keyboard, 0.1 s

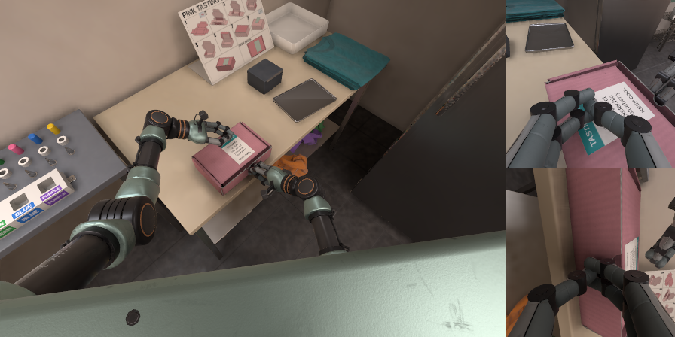R 3 709 386, -68 50 54, -34 -87 37, 0, tips 0 -1 143, 12 1 145, -12 1 145. L -86 641 490, 82 51 24, 28 -1 -96, 0, tips 0 0 143, 12 -3 146, -12 4 143. Base. Camera 747, 0 87 49, 100 0 0

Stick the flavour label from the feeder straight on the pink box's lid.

L> f6 w1
